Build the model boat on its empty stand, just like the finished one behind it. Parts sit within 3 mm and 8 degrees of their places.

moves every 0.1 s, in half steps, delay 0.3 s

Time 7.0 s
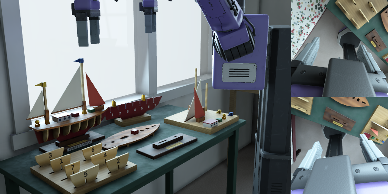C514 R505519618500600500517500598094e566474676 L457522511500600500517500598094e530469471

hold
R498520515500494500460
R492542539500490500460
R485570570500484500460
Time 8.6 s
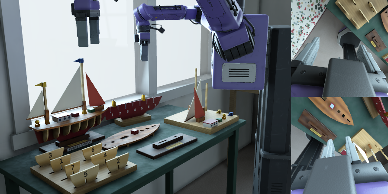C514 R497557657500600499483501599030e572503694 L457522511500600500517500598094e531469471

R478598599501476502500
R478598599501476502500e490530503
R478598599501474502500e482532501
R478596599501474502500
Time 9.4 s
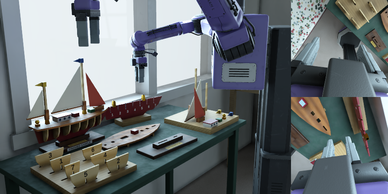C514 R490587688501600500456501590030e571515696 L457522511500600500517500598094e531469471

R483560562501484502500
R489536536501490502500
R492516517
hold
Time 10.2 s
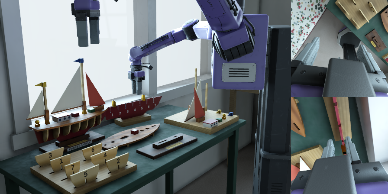C514 R486609710500600500439500579030e560522693 L457522511500600500517500598094e531469471

hold
hold
R498502499
hold
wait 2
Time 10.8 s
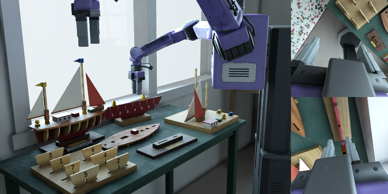C514 R486609710500600500439500579030e561522693 L457523511500600500517500598094e531469471

R499514502
R497528505
R495546505
R495558503
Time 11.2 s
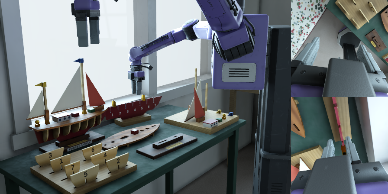C514 R485609710500600500439500579030e560522693 L457523511500600500517500598094e531469471

R497564503500498500500
R499562502e483528490
R500550500e492526494
R500536500e493518496
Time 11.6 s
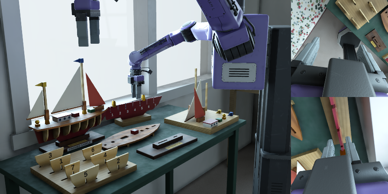C514 R485617711500600500439500579030e557524692 L457522511500600500517500598094e531469471

R500520500
R500510500
hold
R500504500500500500470
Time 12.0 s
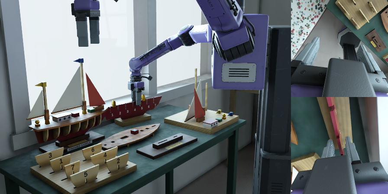C514 R485624711500600500439500579030e555529690 L457523511500600500517500598094e531469471

hold
hold
hold
hold
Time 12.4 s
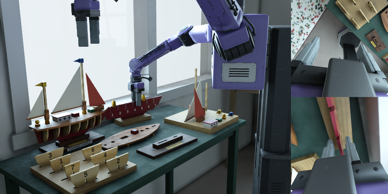C514 R485625711500600500439500579016e554529690 L457523511500600500517500598094e531469471

hold
R500488500
R500476500
R500460500
R502450499
R503436495
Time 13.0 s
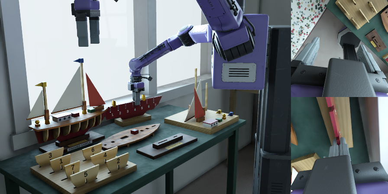C514 R485624711500600500439500579005e554529690 L457523511500600500517500598094e531469471

R508426490
R519414477
R534408462500498500500e569464526
R545420436500496500500e579474525
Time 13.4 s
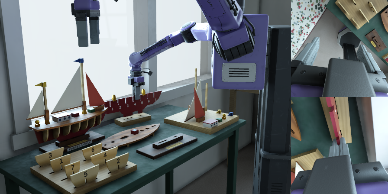C514 R485617711500600500439500579005e557525692 L457523511500600500517500598094e531469471

R553442412e578488521
R558470390499496498500e572500516
R557492378498496499500
R557508371498494499500
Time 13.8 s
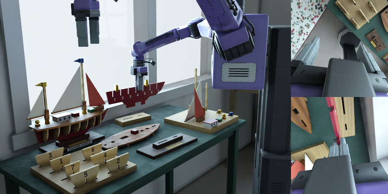C514 R490601704500600501438499578005e568519696 L457523512500600500517500598094e531469471

R557518369
R557526369500494500500
R555528370
R555532370498494501500
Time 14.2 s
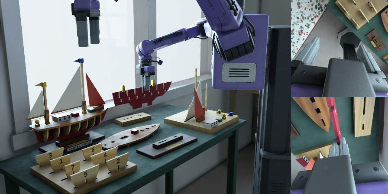C514 R499599686500600501436499577005e578520698 L457522511500600500517500598094e531469471

R555532370
R556534372498494499500
R554534372e450502490
R554536372499496498500
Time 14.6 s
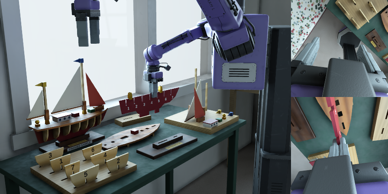C514 R509604662499600501434499575005e579520698 L457522511500600500517500598094e531469471

R554536372500496500500
R554534372498496501500
R551534377
R545530395e413510461
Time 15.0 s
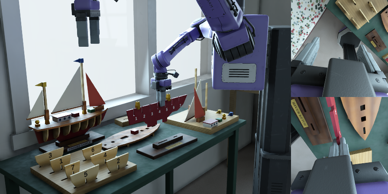C514 R518609641500600501432499573005e571520697 L457523511500600500517500598094e531469471

R535526421
R521516453
R509510479
hold
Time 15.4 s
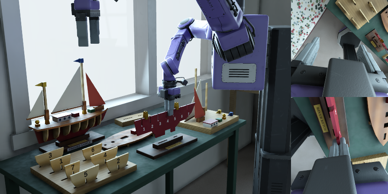C514 R526614621500600501431499572005e555521690 L457522511500600500517500598094e531469471

hold
hold
hold
R500506500500498500500
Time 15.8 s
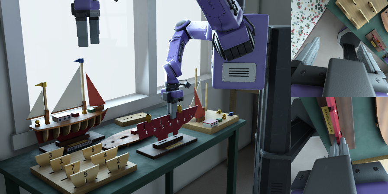C514 R528616617500600500431500572005e549522688 L457523511500600500517500598094e531469471

R501510502
R501514502
R499512502
R498514501
R500514500
hold
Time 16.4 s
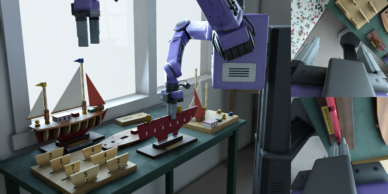C514 R528617617500600500430500572005e549523687 L457523511500600500517500598094e531469471

hold
R500504500
hold
hold
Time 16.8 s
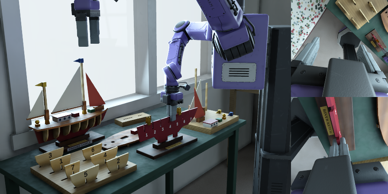C514 R528619617500600500430500572005e549524687 L457523511500600500517500598094e531469471

R500512500
R500522500
R500526500
R500522500
R500514500
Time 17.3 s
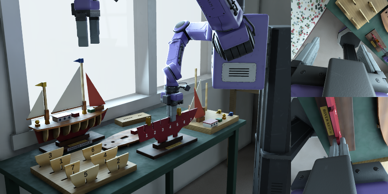C514 R528619617500600500430500572005e549524687 L457523511500600500517500598094e531469471

hold
hold
hold
R500504500500500500519
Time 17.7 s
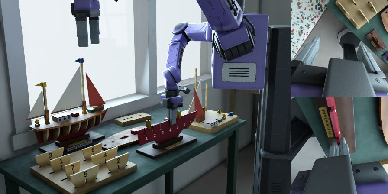C514 R528623617500600500430500572005e547526686 L457523511500600500517500598094e531469471

hold
hold
hold
hold
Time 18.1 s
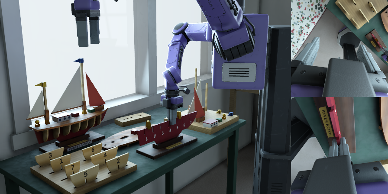C514 R528623617500600500430500572007e547526686 L457523511500600500517500598094e531469471

hold
hold
R500490500
R500480500
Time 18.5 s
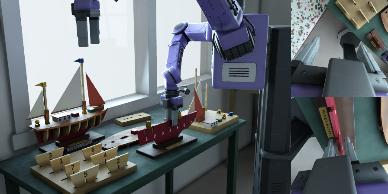C514 R528623617500600500430500572024e547526686 L457523511500600500517500598094e531469471

R500468500e513480509
R498460501e518482514
R488454511e527474516
R476448527e536468520
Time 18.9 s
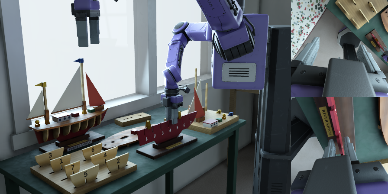C514 R528621617500600500430500572024e548525686 L457523511500600500517500598094e531469471

R457438548e553462528
R443426567e566464530
R431418578e570468529
R427418585
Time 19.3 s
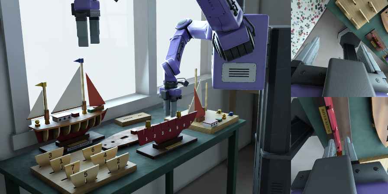C514 R526613620500600500430500572024e551521689 L457523511500600500517500598094e531469471

R424424590
R421430595
R420440599
R419448602
